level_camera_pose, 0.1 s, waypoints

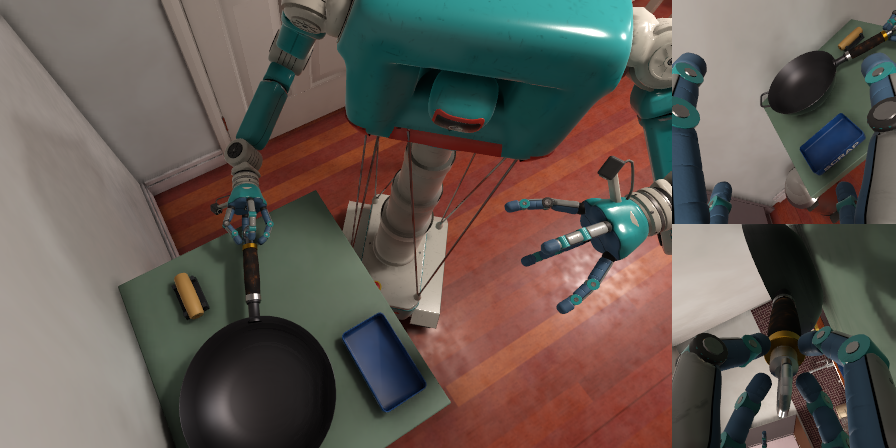R -176 813 348, 16 0 -99, 93 33 15, 31, tips 0 -22 123, 23 0 123, 0 22 123, -23 0 123. L 278 511 199, -90 34 -29, -35 -13 93, 126, tips 0 73 123, 73 0 123, 0 -73 123, -73 0 123. Camera 881, 1 90 43, 100 -1 0
R456703337516500401593533515031t500500500i500500500m500500500r500500500 L569628300410534471465487593126t500500500i500500500m500500500r500500500

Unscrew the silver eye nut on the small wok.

R456703337515500401591539514007t500512500i489500500m500488500r511500500
